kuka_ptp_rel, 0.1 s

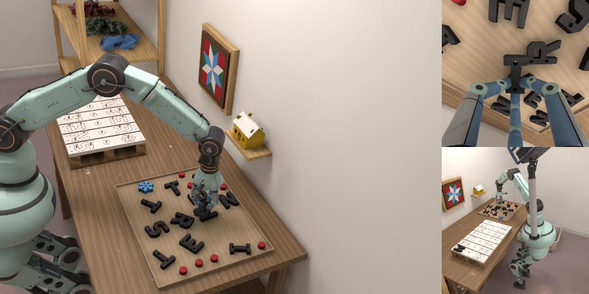R joints 33 42 76 6 54 -135, 488 -324 79, 0 0 -100, -17 99 0, 16, tips 0 -15 146, 13 7 146, -15 8 147. Torso joints 246. Base. Camera -41 -1250 1077, 42 70 -58, 88 -46 9

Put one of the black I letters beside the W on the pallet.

PTP_REL {A1 -2.22, A2 -2.58, A3 3.81, A4 -0.44, A5 -1.28, A6 3.30}
GRIP(0.7)
SET_middle({middle_x 1.6, middle_y -0.3, middle_z -0.8})
